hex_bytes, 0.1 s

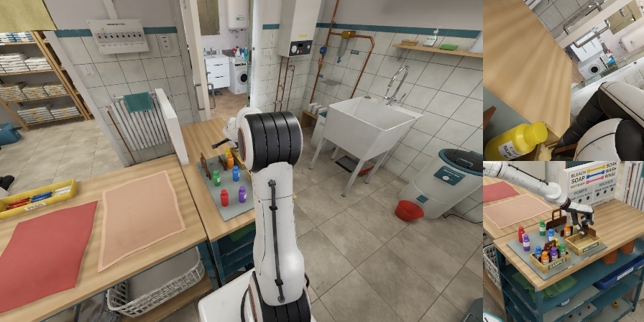R -21 591 800, 26 94 23, -31 -15 94, 0, tips 21 55 176, 24 69 177, 9 64 89, -15 61 79, -31 60 72. Base. Camera 670, 0 65 76, 100 0 0

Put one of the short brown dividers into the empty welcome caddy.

8018038067F17E87FCFF6800800800800800800800800800800800800800800800800800800
